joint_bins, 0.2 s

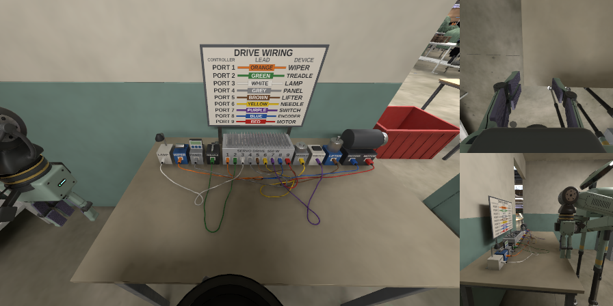R joints -116 105 71 108 -110 -103 2, 450 378 166, 0 0 -100, 2 -100 0, 60. Torso joints 601. Base. Head 0 40. Camera 241 0 540, 77 0 -64, 0 -100 0

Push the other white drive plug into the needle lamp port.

done
